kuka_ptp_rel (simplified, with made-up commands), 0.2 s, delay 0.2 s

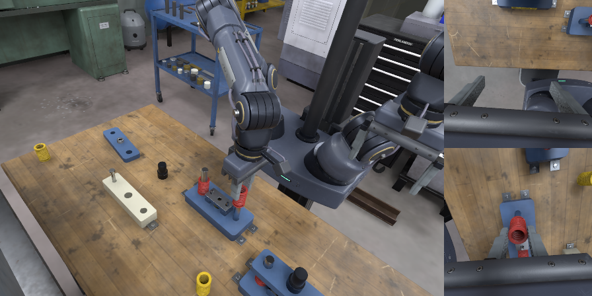R joints -21 47 29 84 -37 73 -28, 434 70 138, 1 0 -100, 100 0 1, 31. L joints -22 -14 -12 105 -23 92 10, 293 289 290, 0 0 -100, 0 -100 0, 110. Torso joints 536. Base. Camera 806 317 636, -58 -50 -64, -71 70 9

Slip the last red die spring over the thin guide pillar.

R: PTP_REL {A1 0.29, A2 1.80, A3 -1.21, A4 1.34, A5 -1.31, A6 -3.07, A7 0.81}
R: GRIP(0.0)
